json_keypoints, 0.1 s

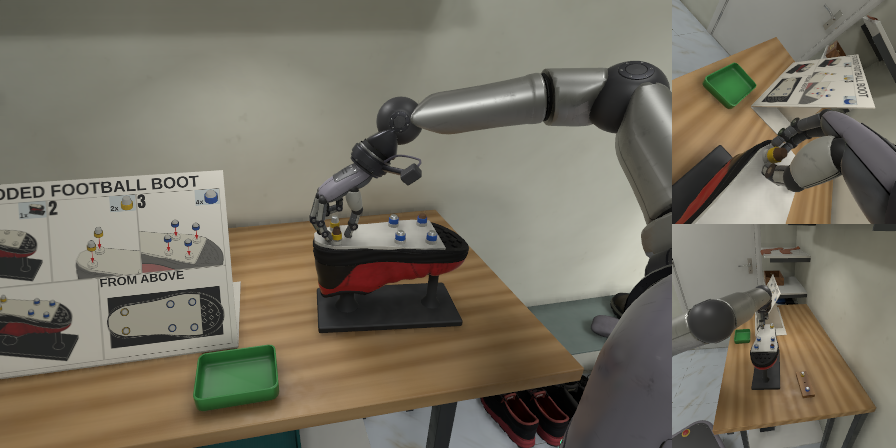R 524 -110 183, 0 -1 -100, 60 80 -1, 20, tips 12 23 104, 20 56 105, 5 57 106, -8 35 49. Base. Camera 101 304 510, 64 -61 -47, -70 -72 0
{"arm": {"points": [524.5, -108.0, 303.0, 511.9, -125.8, 183.3, 536.1, -93.8, 182.8], "thumb": [12.3, 23.5, 104.1], "index": [20.1, 55.5, 104.8], "middle": [4.7, 56.9, 105.5], "ring": [-8.4, 34.9, 49.4]}, "base": [0.0, 0.0, 0.000]}

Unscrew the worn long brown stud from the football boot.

{"arm": {"points": [524.6, -106.8, 303.6, 505.5, -115.6, 183.7, 543.1, -98.6, 183.6], "thumb": [12.4, 23.2, 104.1], "index": [20.1, 55.6, 104.8], "middle": [4.7, 56.6, 105.5], "ring": [-8.4, 33.8, 52.9]}}
